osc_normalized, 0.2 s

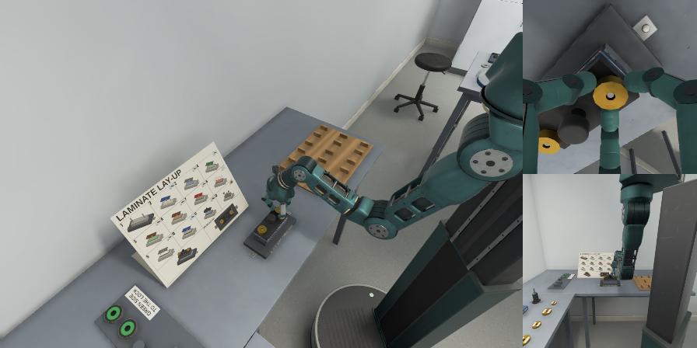R 438 -253 79, 0 0 -100, -90 43 0, 31, tips 0 -23 151, 20 12 151, -22 12 152. Base. Camera 547 386 934, -5 -69 -72, -100 8 -1

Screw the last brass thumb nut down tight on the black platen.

[0.000, 0.000, 0.000, 0.000, 0.000, 0.000, 0.54, 0.000, 0.000, 0.000, 0.000, 0.000, 0.000, 0.000, 0.000, 0.000, 0.000, 0.000, 0.000]
